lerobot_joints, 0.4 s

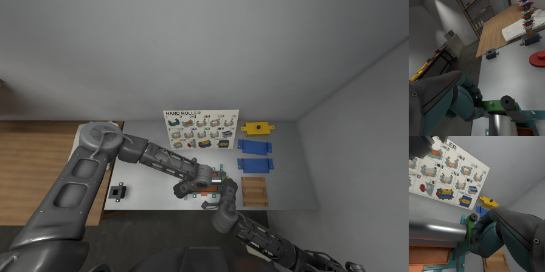R joints -19 29 -58 128 -39 -91 86, 224 -104 969, 1 0 -100, 90 -43 0, 17, tips 15 30 124, 24 62 126, 6 63 125, -11 43 56. L joints 72 14 -125 109 84 -89 -139, 224 105 968, -1 0 -100, 47 -88 -1, 18, tips 16 -29 124, 25 -61 125, 7 -63 126, -10 -42 56. Torso joints 584. Base. Head 0 69. Camera 216 0 1722, 36 0 -93, 0 -100 0
{"right_j1.pos": -19.4, "right_j2.pos": 29.4, "right_j3.pos": -57.5, "right_j4.pos": 128.1, "right_j5.pos": -39.1, "right_j6.pos": -90.9, "right_j7.pos": 85.9, "right_grip.pos": 18, "right_thumb_x.pos": 14.6, "right_thumb_y.pos": 29.8, "right_thumb_z.pos": 124.2, "right_index_x.pos": 24.3, "right_index_y.pos": 61.7, "right_index_z.pos": 125.6, "right_middle_x.pos": 6.0, "right_middle_y.pos": 62.7, "right_middle_z.pos": 124.9, "right_ring_x.pos": -10.7, "right_ring_y.pos": 42.8, "right_ring_z.pos": 55.6, "left_j1.pos": 71.9, "left_j2.pos": 13.5, "left_j3.pos": -124.5, "left_j4.pos": 109.3, "left_j5.pos": 83.7, "left_j6.pos": -89.3, "left_j7.pos": -139.3, "left_grip.pos": 18, "left_thumb_x.pos": 15.7, "left_thumb_y.pos": -29.5, "left_thumb_z.pos": 124.4, "left_index_x.pos": 24.7, "left_index_y.pos": -61.3, "left_index_z.pos": 125.4, "left_middle_x.pos": 7.2, "left_middle_y.pos": -62.8, "left_middle_z.pos": 125.6, "left_ring_x.pos": -10.0, "left_ring_y.pos": -42.3, "left_ring_z.pos": 56.4, "t1.pos": 584.3, "forward.pos": 0.0, "left.pos": 0.0, "turn_left.pos": 0.0, "pan.pos": 0.0, "tilt.pos": 68.8}

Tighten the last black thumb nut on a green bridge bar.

{"right_j1.pos": -8.8, "right_j2.pos": 51.0, "right_j3.pos": -63.6, "right_j4.pos": 135.1, "right_j5.pos": -20.1, "right_j6.pos": -63.1, "right_j7.pos": 60.4, "right_grip.pos": 28, "right_thumb_x.pos": 14.6, "right_thumb_y.pos": 25.2, "right_thumb_z.pos": 124.2, "right_index_x.pos": 24.5, "right_index_y.pos": 66.9, "right_index_z.pos": 125.7, "right_middle_x.pos": 7.1, "right_middle_y.pos": 67.7, "right_middle_z.pos": 125.0, "right_ring_x.pos": -10.8, "right_ring_y.pos": 42.8, "right_ring_z.pos": 55.5, "left_j1.pos": 67.9, "left_j2.pos": 27.7, "left_j3.pos": -115.7, "left_j4.pos": 108.7, "left_j5.pos": 94.2, "left_j6.pos": -77.6, "left_j7.pos": -115.6, "left_grip.pos": 28, "left_thumb_x.pos": 15.4, "left_thumb_y.pos": -24.5, "left_thumb_z.pos": 124.5, "left_index_x.pos": 23.7, "left_index_y.pos": -65.9, "left_index_z.pos": 125.2, "left_middle_x.pos": 7.4, "left_middle_y.pos": -67.7, "left_middle_z.pos": 125.6, "left_ring_x.pos": -10.0, "left_ring_y.pos": -41.5, "left_ring_z.pos": 57.0, "t1.pos": 585.2, "forward.pos": 0.0, "left.pos": 0.0, "turn_left.pos": 0.0, "pan.pos": 0.1, "tilt.pos": 68.8}
